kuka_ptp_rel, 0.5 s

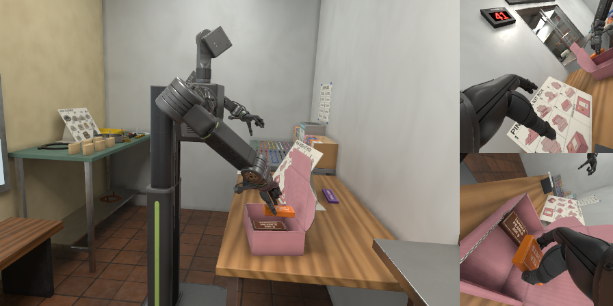R joints 20 97 -61 121 -46 19 60, 358 -325 134, 47 -1 -88, 2 100 0, 55, tips 13 9 105, 19 77 107, 5 75 106, -9 36 47, -18 35 43. L joints 54 130 -88 126 11 47 59, 285 378 317, 41 -40 -82, -58 58 -57, 81, tips 13 7 104, 20 -86 105, 5 -86 105, -8 -34 56, -18 -33 50. Torso joints 786. Base. Camera 283 -1325 503, -8 98 -19, 100 9 4

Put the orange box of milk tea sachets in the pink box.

R: PTP_REL {A1 -0.29, A2 -1.05, A3 -0.53, A4 -1.06, A5 0.55, A6 -0.07, A7 -1.60}
R: GRIP(40.4)
L: PTP_REL {A1 -0.02, A2 -0.01, A3 0.08, A4 0.04, A5 0.00, A6 -0.07, A7 0.05}
L: GRIP(80.4)
